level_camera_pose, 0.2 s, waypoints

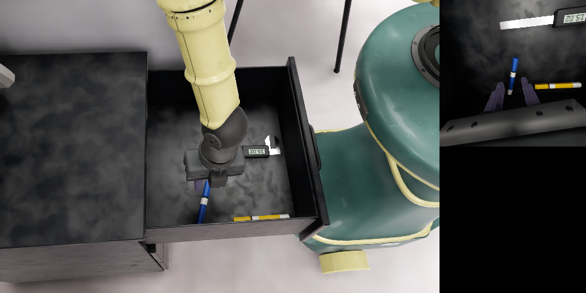R 10 709 250, -10 99 -9, 98 11 19, 36. Camera 803, 4 90 43, 100 -5 0
R503677313490599491598511519036

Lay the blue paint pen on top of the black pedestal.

R502680312493598483599508506036
